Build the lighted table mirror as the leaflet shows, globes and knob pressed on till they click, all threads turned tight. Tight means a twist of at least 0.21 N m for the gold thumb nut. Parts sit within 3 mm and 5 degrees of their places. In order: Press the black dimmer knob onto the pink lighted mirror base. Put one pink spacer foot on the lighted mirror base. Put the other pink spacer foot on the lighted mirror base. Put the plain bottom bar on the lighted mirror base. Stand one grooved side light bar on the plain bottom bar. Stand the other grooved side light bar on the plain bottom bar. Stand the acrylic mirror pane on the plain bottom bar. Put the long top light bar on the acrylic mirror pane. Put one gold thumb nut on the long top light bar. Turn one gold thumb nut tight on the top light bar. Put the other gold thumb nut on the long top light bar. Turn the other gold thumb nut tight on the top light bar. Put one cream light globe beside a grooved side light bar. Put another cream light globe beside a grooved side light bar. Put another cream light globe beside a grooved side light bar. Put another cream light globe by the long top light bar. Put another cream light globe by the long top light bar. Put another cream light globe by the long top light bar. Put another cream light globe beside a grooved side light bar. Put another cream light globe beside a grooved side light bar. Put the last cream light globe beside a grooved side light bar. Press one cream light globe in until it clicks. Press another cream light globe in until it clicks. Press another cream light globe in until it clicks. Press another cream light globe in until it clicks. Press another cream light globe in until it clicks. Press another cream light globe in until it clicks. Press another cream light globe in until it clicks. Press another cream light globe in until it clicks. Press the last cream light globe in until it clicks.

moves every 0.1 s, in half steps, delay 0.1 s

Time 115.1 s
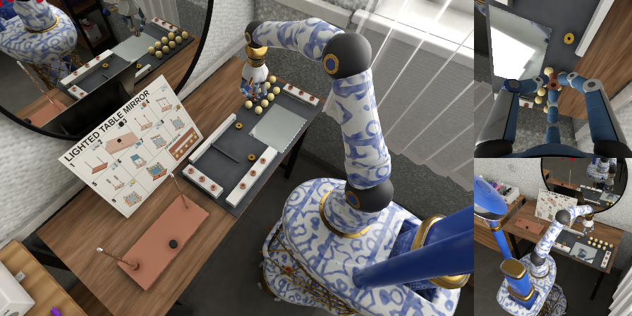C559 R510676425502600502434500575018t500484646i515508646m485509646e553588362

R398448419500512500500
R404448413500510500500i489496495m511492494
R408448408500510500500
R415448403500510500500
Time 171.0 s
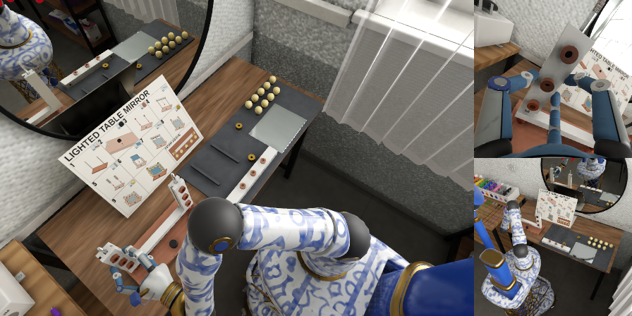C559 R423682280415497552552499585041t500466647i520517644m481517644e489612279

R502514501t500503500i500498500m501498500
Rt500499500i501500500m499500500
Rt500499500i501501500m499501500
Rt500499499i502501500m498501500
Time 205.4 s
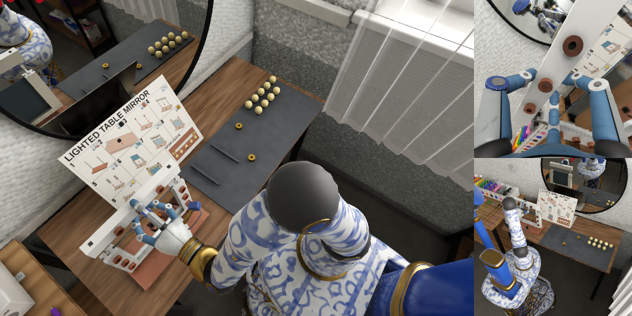C559 R439650303419495558495600502038t500463647i518513644m482513644e520580282

hold
hold
R500500503494500498500
R500502503488500495500
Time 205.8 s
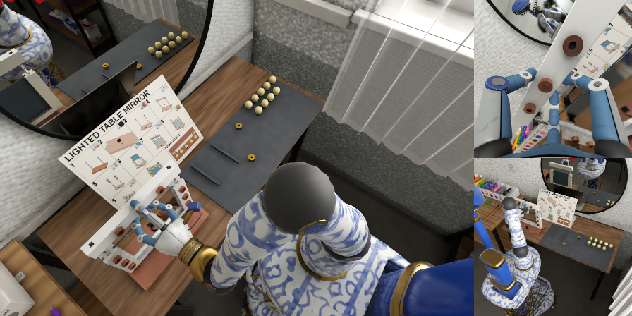C559 R439650303419495558496600502038t500463647i518513644m482513644e519580282

R500504503490500496500
R500508503
R500510503
R500508503t500526491i484488491m516488490
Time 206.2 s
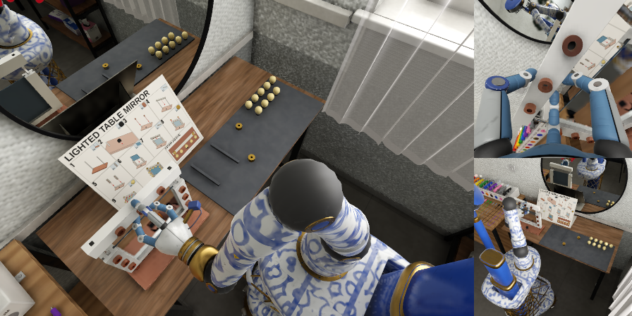C559 R439652303419500558498600497038t500463647i519513644m482513644e521579283

R499506502
R500504500503500500500
R502504501506500500500i488486491m512485491
R500502500506500500500
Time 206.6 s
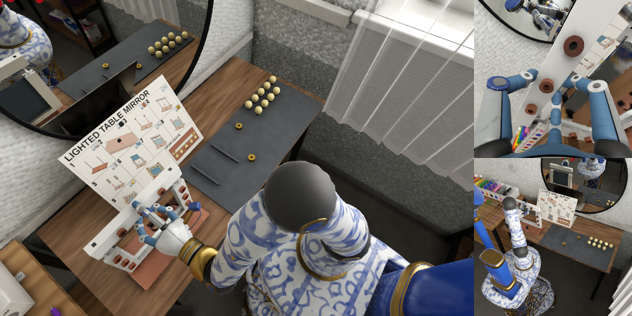C559 R439653303419500558498600498035t500465646i514516643m486516643e520580283

Ri489486492m511486492
hold
hold
R500500500500502500500t500513497i494493497m506493497
Rt500499500i500499500m500499500
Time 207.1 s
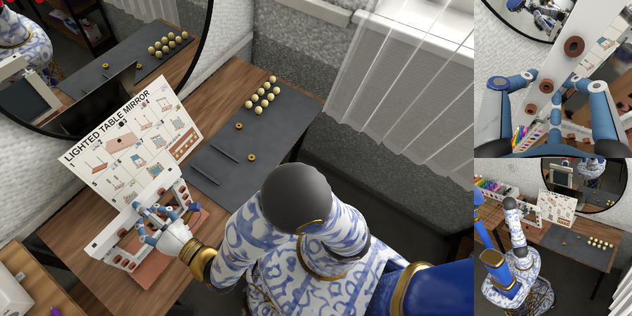C559 R439653303419499558498600500035t500466646i514516643m486516642e518581282

R504508498i501500500m499500500
R508514494t500498500i502500500m498500500
R511518491t500499500i502501500m498501500
R512516492t500498500i503501500m497501500
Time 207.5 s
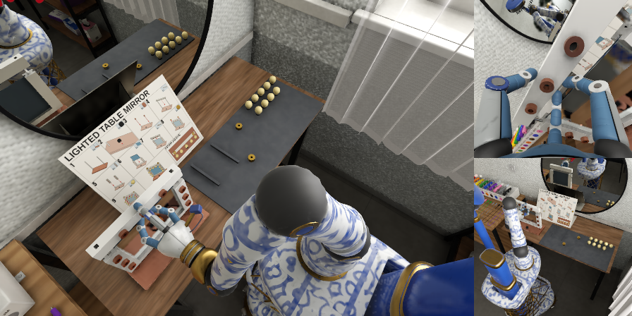C559 R440656302419499559498600500039t500463647i515517643m485517643e517582282

R507516495t500492500i515505502m485505502
R504518498t500492500i521508503m478508503
R500518500t500495500i525506503m476508503
R502516501t500500499i520505501m480505501
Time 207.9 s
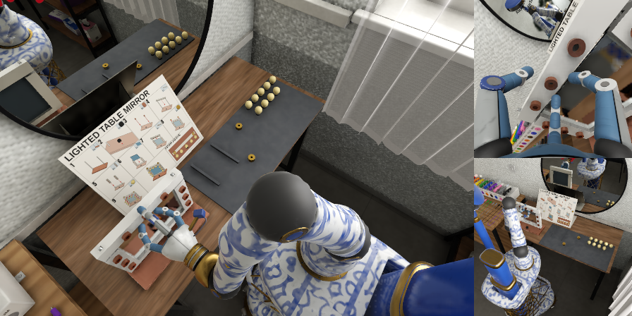C559 R441660301419499559498600500069t500455647i533524646m466524646e513585280

R505512497t500502500i515501500m485501500
R514506491i502498500m499497500
R526502480i494496500m506496500
R535500475m508497501
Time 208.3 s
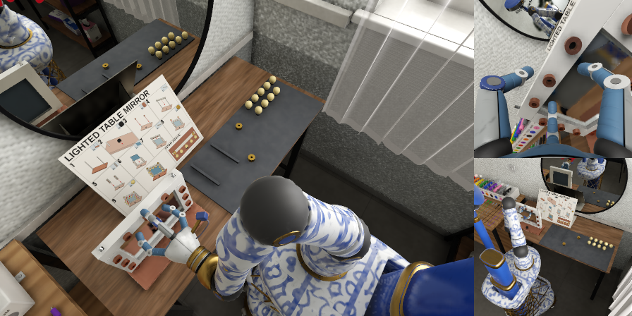C559 R444662299419499559498600500078t500457647i543524646m457524646e512585279

R526500480i494498501
Ri497499500
R501500498
hold
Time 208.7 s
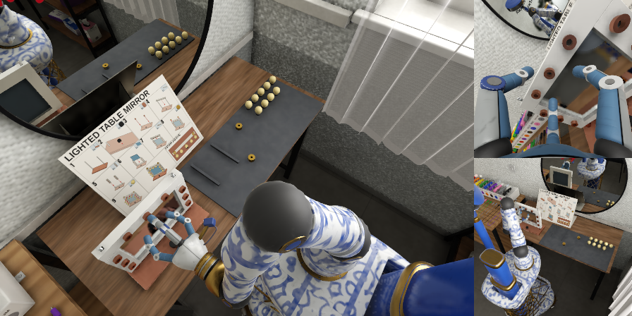C559 R447662297419499559498600500071t500457647i538522647m462522647e512585278

R503500500
R512500492
R523498483500502500500t500503500i498499500m503498500
R530488478499504502500t500509500i493496500m507496500
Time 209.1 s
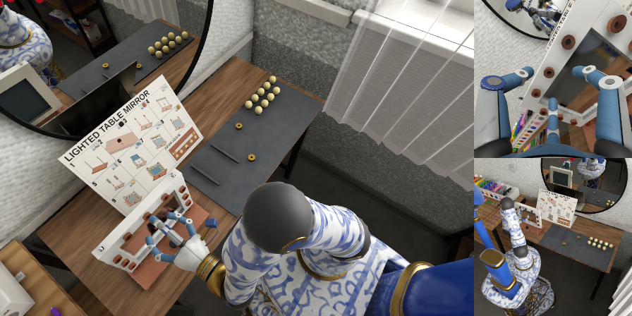C559 R449662295419499559498600500070t500457647i537521646m462522647e513585277

R531476480496510502500t500512500i490494500m511494500
R524450491489520504500t500501499i496498500m504498499
R512424508480532504500t500505499i494497499m506496498
R505408531470540503500t500503500i498499500m502498500
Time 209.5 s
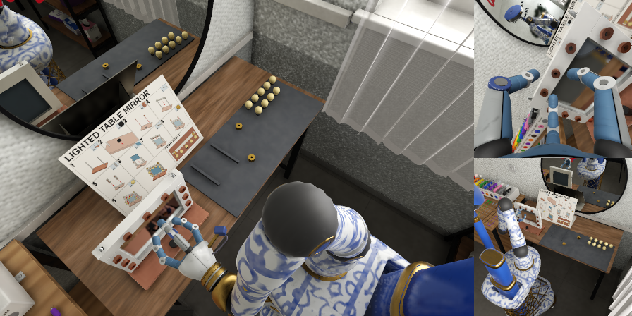C559 R455652293428502569496600492053t500465646i530517646m471517646e524578276

R503406551463544499500t500501500i499499500m501499500
R507422573460544494500t500504499i494497499m506497499
R512444596458544490500t500501500i499499500m501500500
R519464615460542488500t500502500i498499500m502499500
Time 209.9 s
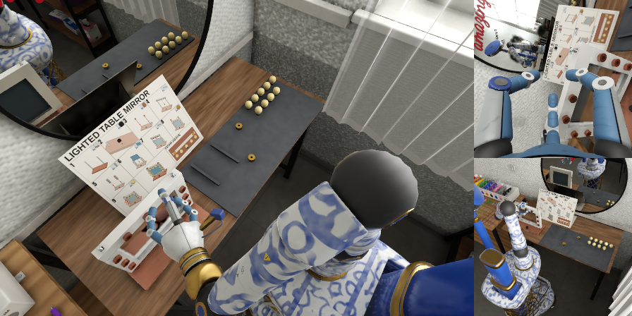C559 R457638306450522583493595470045t500469646i526515646m474515646e540572282

R525478626462542488500t500506499i494497498m506497498
R531490628464540490500t500501500i499499500m501499500
R534500628465540491500t500504499i494497499m506497499
R536516628464540492500t500497501i503502502m497502502
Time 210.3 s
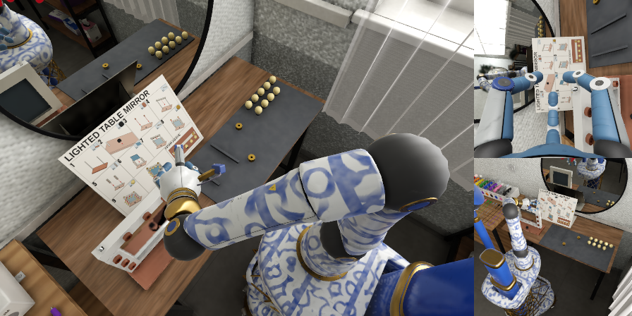C559 R465635336481552583487583446038t500473646i523513645m477513645e549569287

R536530625461540493500
R537544621461540493500i504502501m496502501
R539554617460538494500
R538566611460536497500
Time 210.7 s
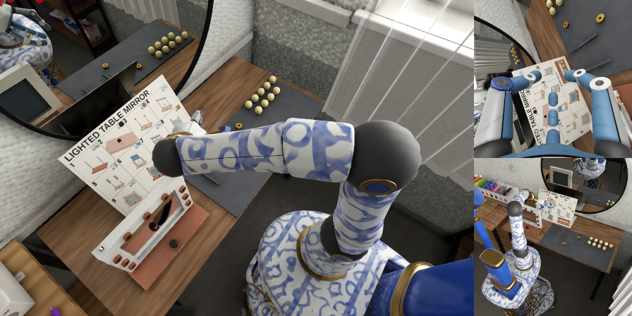C559 R474644361506574567473566430043t500470646i526515647m475515647e541571295

R538574608460536500500
R538580602462536504500
R537586597462534507500
R539588595465532509500
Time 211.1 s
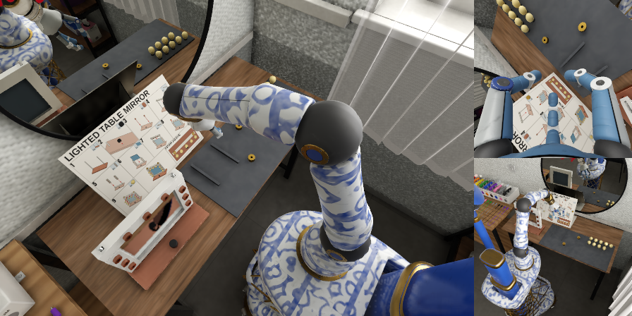C559 R481659379518588543455547424043t500470646i526515647m474515646e532576306

R541590595467530513500
R544588595470530516500
R546588593474528520500
R547588592479526521500
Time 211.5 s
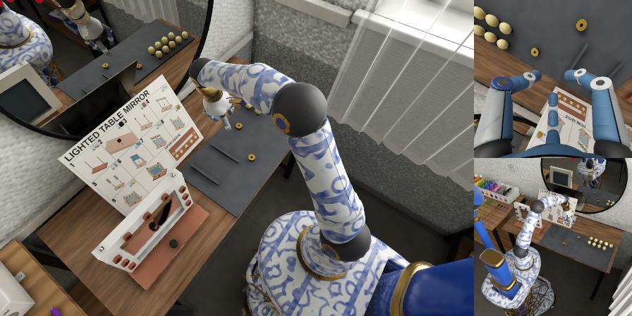C559 R491680401515598514433521429044t500470646i526515647m474515646e527591332

R548586588483526522500
R545580577487522521500
R538572560491518516500
R525556535496510510500
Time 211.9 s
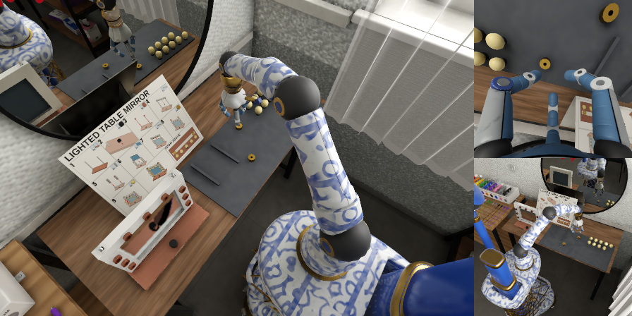C559 R500697417503600502421503439044t500470646i526515647m474515646e532604349

R511542515500504506500
R503522503
hold
hold
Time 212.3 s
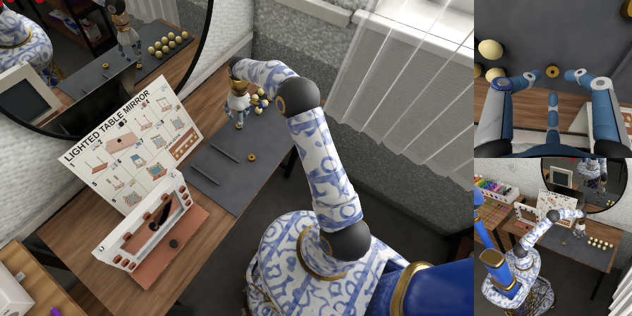C559 R501703419500600502420501440044t500470646i526515647m474515646e533607352

hold
R500522500
R502546501
R503554500
R501544498
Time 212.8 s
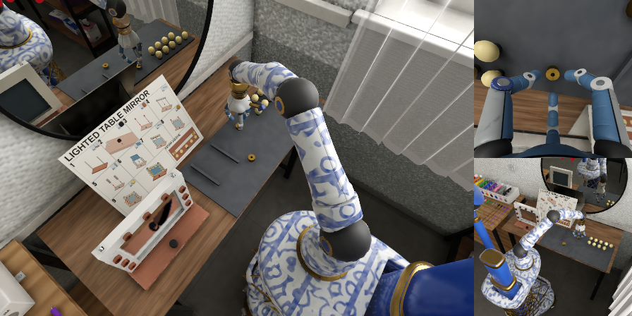C559 R501707419500600502420501440044t500470646i526515647m474515646e532609353

R501526498
R500510500
hold
Rt500503500i498499500m502499500
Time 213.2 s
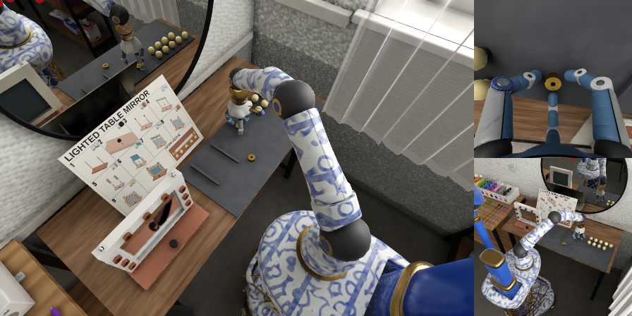C559 R502714419500600502420501440044t500470646i526515647m474515646e532612355

Rt500508500i493496500m507496500
Rt500512500i490494500m510494500
Rt500502499i497498499m503498499
Rt500508497i489494495m511494495
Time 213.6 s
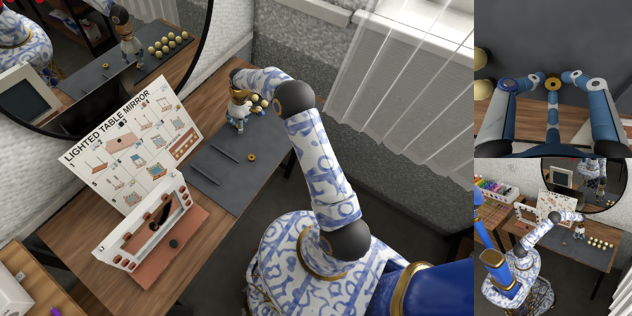C559 R502714419500600502420501440028t500479647i519511647m481511647e532612355

Rt500503500i497498500m503498500
Rt500505499i494497498m506496498
Rt500511495i486492493m514492493
Rt500517491i477487486m523487486
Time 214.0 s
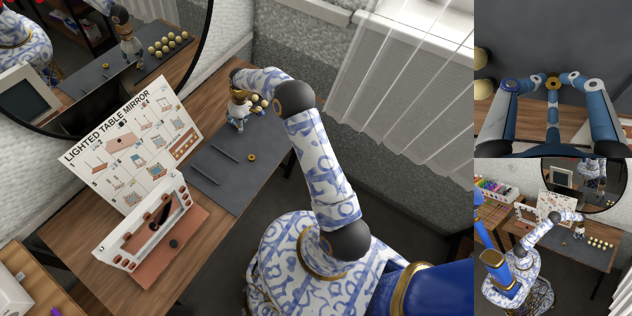C559 R502713419500600502420501440023t500481646i517510646m483510646e532612355

Ri478487486m522488486
hold
Rm521489487
hold
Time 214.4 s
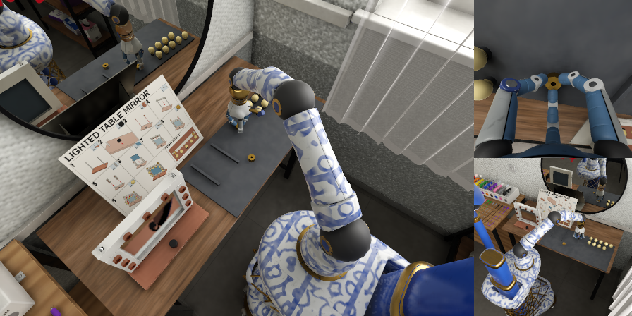C559 R502714419500600502420501440021t500482645i517509645m485509645e532612355

hold
R500488500
R498474499
R494458498500498500500
R485448492500494500500
R465434477500486500500e485468471
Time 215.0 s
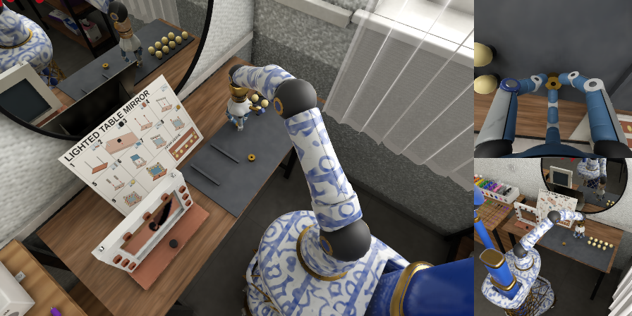C559 R501709419500600502420501440021t500482645i517509645m485509645e532609353

R442420460500476500500
R427414444498468499500
R424414435498464499500
R422416426500462500500
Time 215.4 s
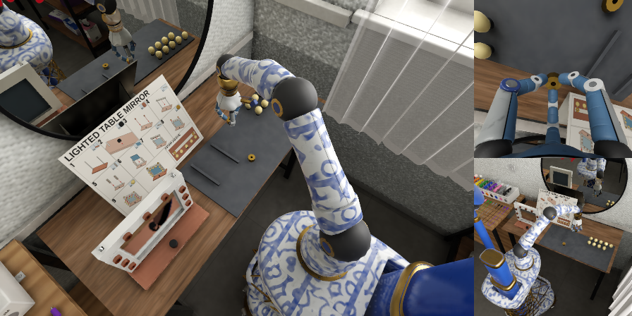C559 R489691409501600502433502426021t500482645i517509645m485509645e528600343

R424418420500462500500
R427418414497460500500
R432420411497460500500m521490488
R440422405500460500500
